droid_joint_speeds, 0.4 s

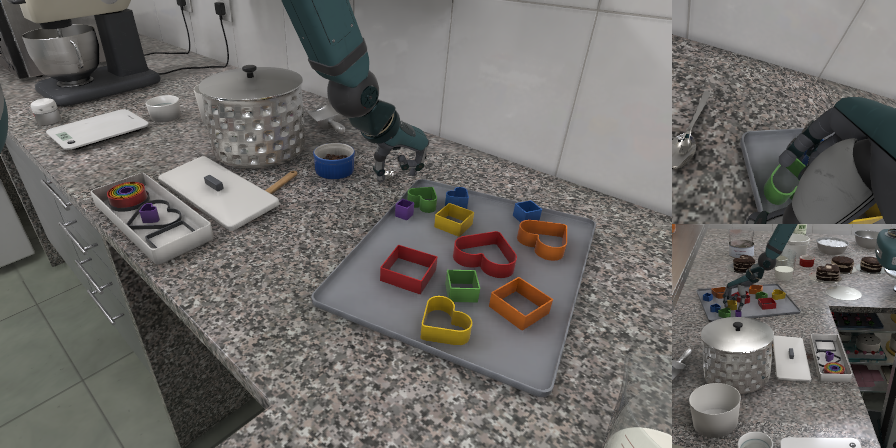R joints -6 73 81 -15 28, 707 102 72, 8 29 -95, 96 -27 -1, 32, tips 15 15 124, 15 79 125, 6 44 74. Torso joints 906. Base. Camera 190 -519 498, 43 71 -56, 84 -53 -3

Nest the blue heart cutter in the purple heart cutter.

[0.20, 0.37, -0.86, 0.47, 0.11, 0.67, 0.000, 0.000, 0.000, 0.000, 0.000, 0.000, 0.000, 0.000, 0.000, 0.000, 0.000, 0.000, 0.000]
